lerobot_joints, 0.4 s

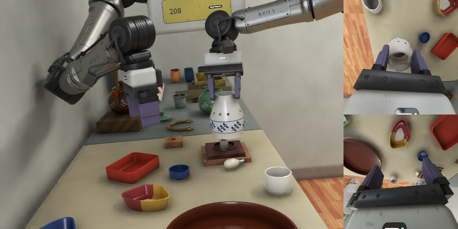R joints 43 25 -43 101 49 -113 119, 514 -154 210, 1 2 -100, -94 -35 -1, 94. L joints 79 24 -107 131 46 -85 -77, 365 39 204, 37 -7 -93, -18 -98 0, 52. Torso joints 429. Base. Camera 1337 -61 424, -97 -4 -26, -1 99 -10
{"right_j1.pos": 42.9, "right_j2.pos": 24.6, "right_j3.pos": -42.7, "right_j4.pos": 101.0, "right_j5.pos": 49.3, "right_j6.pos": -113.4, "right_j7.pos": 118.7, "right_grip.pos": 100, "left_j1.pos": 78.9, "left_j2.pos": 24.1, "left_j3.pos": -107.4, "left_j4.pos": 131.1, "left_j5.pos": 45.7, "left_j6.pos": -85.1, "left_j7.pos": -77.2, "left_grip.pos": 55, "t1.pos": 428.6, "forward.pos": 0.0, "left.pos": 0.0, "turn_left.pos": 0.0}

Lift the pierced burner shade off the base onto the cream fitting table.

{"right_j1.pos": 42.9, "right_j2.pos": 24.6, "right_j3.pos": -42.7, "right_j4.pos": 101.0, "right_j5.pos": 49.3, "right_j6.pos": -113.4, "right_j7.pos": 118.7, "right_grip.pos": 100, "left_j1.pos": 77.5, "left_j2.pos": 24.9, "left_j3.pos": -108.4, "left_j4.pos": 114.9, "left_j5.pos": 45.5, "left_j6.pos": -73.6, "left_j7.pos": -88.6, "left_grip.pos": 51, "t1.pos": 428.7, "forward.pos": 0.0, "left.pos": 0.0, "turn_left.pos": 0.0}
